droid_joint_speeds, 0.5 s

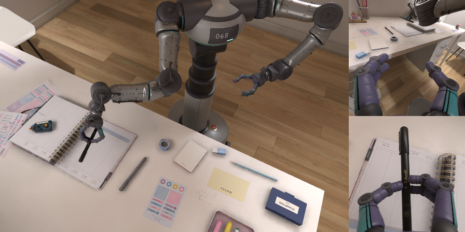R joints 60 8 -100 90 -27 76 -160, 328 -534 75, 51 -42 -75, -44 -88 19, 5, tips 0 -10 84, 8 7 85, -8 7 85. L joints 108 42 31 123 67 -35 -81, 269 24 123, 9 -98 -18, -99 -10 6, 50, tips 0 31 96, 8 -30 97, -8 -30 97. Torso joints 250. Camera 809 -414 825, -55 19 -81, 29 96 3

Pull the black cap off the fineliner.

[-0.36, -0.02, -0.22, 0.41, 0.66, 0.69, -0.31, 1.00, 0.000, 0.000, 0.000, 0.000, 0.000, 0.000, 0.000, 0.000, 0.000, 0.00, -0.44, 0.22, -0.28, 0.06, 0.01, 0.24, 0.45, 0.000, -0.005, -0.002, 0.000, 0.002, 0.000, 0.000, 0.002, 0.000, 0.002]
